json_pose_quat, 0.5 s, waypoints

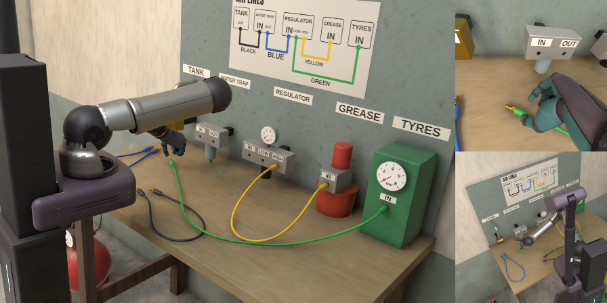R 514 310 57, 16 39 -91, 92 -39 0, 16, tips 15 26 125, 15 69 125, 7 44 74, -10 40 66, -21 39 60. Base. Camera -359 -1001 684, 61 70 -36, 77 -64 6
{"arm": {"position": [0.514, 0.310, 0.057], "rotation": [0.120, -0.814, -0.540, -0.179], "gripper": 0.016, "thumb": [0.015, 0.026, 0.125], "index": [0.015, 0.069, 0.125], "middle": [0.007, 0.044, 0.074], "ring": [-0.010, 0.040, 0.066], "little": [-0.021, 0.039, 0.060]}, "base": [0.000, 0.000, 0.000]}

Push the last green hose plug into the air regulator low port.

{"arm": {"position": [0.520, 0.321, 0.029], "thumb": [0.015, 0.025, 0.125], "middle": [0.006, 0.044, 0.074]}}
